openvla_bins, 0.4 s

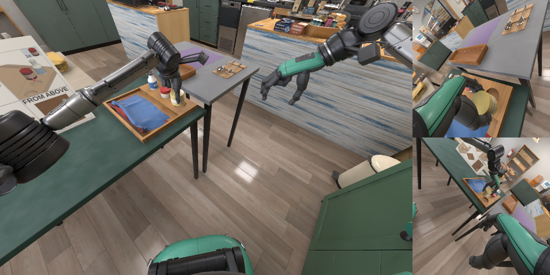R 231 -126 441, -4 63 77, -93 -30 20, 67, tips 15 5 124, 24 88 126, 6 88 125, -10 40 66, -21 39 59. L -116 -170 556, -4 64 77, 20 76 -62, 49, tips 15 -15 124, 24 -78 126, 6 -79 125, -10 -42 56, -22 -42 51. Base. Camera 420, 3 -63 -77

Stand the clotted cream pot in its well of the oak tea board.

128 128 128 128 128 128 179 128 128 128 128 128 128 128 128 128 128 128 128 128 128 128 128 128 128 128 128 128 90 128 128 128 128 128 128 128 128 128 128 128 128 128 128 128 128 127 128
